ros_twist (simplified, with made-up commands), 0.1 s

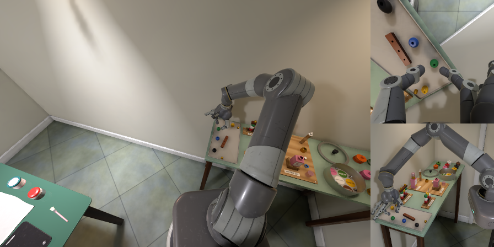R 639 -157 77, -1 0 -100, 89 45 -1, 34, tips 0 -30 176, 30 124 157, 0 27 178, -30 124 157. Base. Camera 17 149 894, 62 -6 -78, -10 -100 0

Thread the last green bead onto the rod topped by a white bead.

twist: {linear: {x: 0.008, y: -0.003, z: -0.009}, angular: {x: 0.00, y: 0.00, z: 0.00}}
gripper: {position: 0.033}
thumb: {thumb_x: 0.000, thumb_y: 0.000, thumb_z: 0.000}
index: {index_x: 0.000, index_y: 0.000, index_z: 0.000}
middle: {middle_x: 0.000, middle_y: 0.000, middle_z: 0.000}
ring: {ring_x: 0.000, ring_y: 0.000, ring_z: 0.000}
cmd_vel: {linear: {x: 0.000, y: 0.000}, angular: {z: 0.00}}
